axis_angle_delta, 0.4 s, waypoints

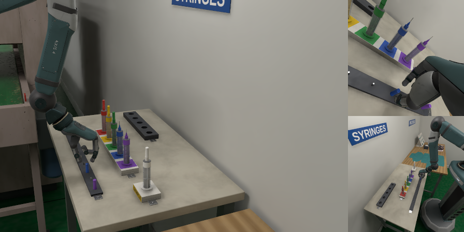R 358 -173 58, 0 0 -100, 84 -54 0, 13, tips 15 27 124, 15 66 125, 7 44 74. Base. Camera -145 -1120 597, 64 69 -34, 74 -67 3

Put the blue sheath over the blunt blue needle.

position: 0.1 0.0 -1.5; gripper: 0.5; thumb: 0.0 0.5 0.0; index: 0.0 -0.5 0.0; middle: 0.0 0.0 0.0
base: 0.0 0.0 0.0
